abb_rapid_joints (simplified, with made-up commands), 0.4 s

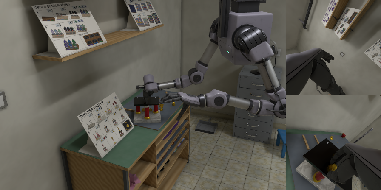R joints 20 2 62 -35 -81 92, 516 -392 181, 1 1 -100, 5 -100 -1, 20, tips 13 28 124, 22 62 125, 5 64 126, -12 42 56, -28 40 51. L joints -30 12 136 0 -20 0, 421 286 427, 76 4 -65, -65 20 -74, 96, tips 15 12 123, 26 -105 124, 5 -106 125, -16 -106 122, -40 -102 103. Torso joints 681. Base. Camera 565 1411 975, -1 -92 -38, -100 3 -4
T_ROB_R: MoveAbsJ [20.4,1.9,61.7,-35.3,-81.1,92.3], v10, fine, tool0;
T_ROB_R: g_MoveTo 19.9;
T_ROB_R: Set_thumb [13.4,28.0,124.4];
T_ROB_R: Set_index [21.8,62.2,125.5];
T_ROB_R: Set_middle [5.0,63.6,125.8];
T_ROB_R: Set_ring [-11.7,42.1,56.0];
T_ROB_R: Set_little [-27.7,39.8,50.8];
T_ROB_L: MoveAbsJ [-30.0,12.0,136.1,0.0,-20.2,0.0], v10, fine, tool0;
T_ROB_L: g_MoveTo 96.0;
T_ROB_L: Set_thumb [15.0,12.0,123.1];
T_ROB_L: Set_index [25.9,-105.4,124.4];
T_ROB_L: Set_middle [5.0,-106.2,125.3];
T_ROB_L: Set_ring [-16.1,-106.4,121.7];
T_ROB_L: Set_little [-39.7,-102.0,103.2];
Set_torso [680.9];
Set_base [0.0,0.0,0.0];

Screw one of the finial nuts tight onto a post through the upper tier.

T_ROB_R: MoveAbsJ [20.3,1.9,61.8,-35.3,-81.3,92.4], v10, fine, tool0;
T_ROB_R: g_MoveTo 31.8;
T_ROB_R: Set_thumb [14.5,21.5,123.6];
T_ROB_R: Set_index [22.5,70.2,124.5];
T_ROB_R: Set_middle [5.0,70.4,124.8];
T_ROB_R: Set_ring [-11.7,40.9,58.9];
T_ROB_R: Set_little [-27.6,38.4,53.7];
